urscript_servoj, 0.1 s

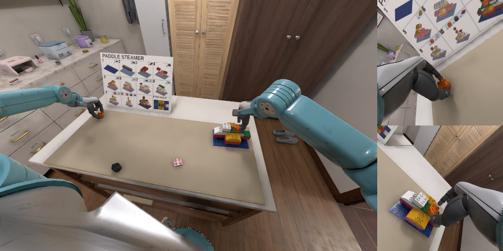R joints 80 14 -69 91 43 -82 49, 563 8 124, -1 -2 -100, 94 35 -1, 20, tips 15 24 124, 14 71 126, 6 45 63. L joints 96 95 -111 71 96 -30 4, 396 713 30, 0 0 -100, -89 -46 0, 17, tips 15 -24 124, 15 -69 125, 7 -44 74. Torso joints 282. Base. Head 27 47. Camera 150 36 497, 61 31 -73, 45 -89 0
servoj([1.3898, 0.2430, -1.2060, 1.5932, 0.7539, -1.4394, 0.8513]) # right
rq_move(203) # right
set_thumb([0.015, 0.024, 0.124]) # right
set_index([0.014, 0.071, 0.126]) # right
set_middle([0.006, 0.045, 0.063]) # right
servoj([1.6682, 1.6524, -1.9431, 1.2460, 1.6685, -0.5300, 0.0718]) # left
rq_move(209) # left
set_thumb([0.015, -0.024, 0.124]) # left
set_index([0.015, -0.069, 0.125]) # left
set_middle([0.007, -0.044, 0.074]) # left
set_torso([0.282])
set_base([0.000, 0.000, 0.0000])
set_head([0.4668, 0.8172])

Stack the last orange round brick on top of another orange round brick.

servoj([1.3811, 0.3653, -1.1963, 1.8567, 0.8309, -1.4830, 0.8561]) # right
rq_move(180) # right
set_thumb([0.015, 0.017, 0.124]) # right
set_index([0.014, 0.077, 0.126]) # right
set_middle([0.006, 0.043, 0.070]) # right
rq_move(220) # left
set_thumb([0.015, -0.028, 0.123]) # left
set_index([0.016, -0.064, 0.124]) # left
set_head([0.4642, 0.8180])
